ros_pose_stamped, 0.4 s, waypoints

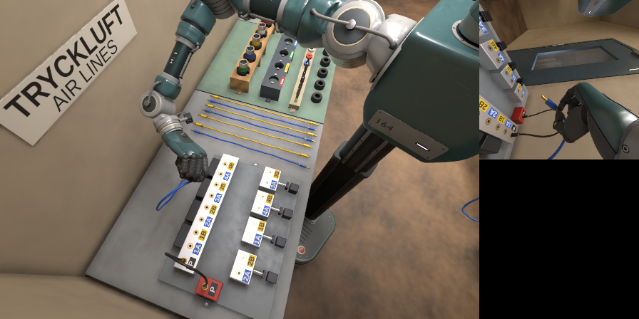R 421 -298 258, 60 50 -62, -36 87 35, 0, tips 17 41 107, 19 56 108, 7 45 62, -10 44 55, -22 42 51. Base. Camera 515 -53 821, -36 -31 -88, -68 74 2
pose: {position: {x: 0.4213, y: -0.2980, z: 0.2584}, orientation: {x: -0.103, y: 0.895, z: 0.236, w: 0.363}}
gripper: {position: 0.0000}
thumb: {thumb_x: 0.0174, thumb_y: 0.0410, thumb_z: 0.1071}
index: {index_x: 0.0186, index_y: 0.0559, index_z: 0.1078}
middle: {middle_x: 0.0065, middle_y: 0.0452, middle_z: 0.0623}
ring: {ring_x: -0.0102, ring_y: 0.0436, ring_z: 0.0555}
little: {little_x: -0.0224, little_y: 0.0419, little_z: 0.0508}
base: {forward: 0.0000, left: 0.0000, turn_left: 0.000}

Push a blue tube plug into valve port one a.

pose: {position: {x: 0.4793, y: -0.2656, z: 0.2045}, orientation: {x: -0.151, y: 0.786, z: 0.190, w: 0.569}}
gripper: {position: 0.0002}
thumb: {thumb_x: 0.0223, thumb_y: 0.0682, thumb_z: 0.0845}
index: {index_x: 0.0246, index_y: 0.0319, index_z: 0.0883}
middle: {middle_x: 0.0065, middle_y: 0.0452, middle_z: 0.0622}
ring: {ring_x: -0.0104, ring_y: 0.0429, ring_z: 0.0560}
little: {little_x: -0.0217, little_y: 0.0419, little_z: 0.0517}
base: {forward: -0.0001, left: 0.0001, turn_left: 0.000}
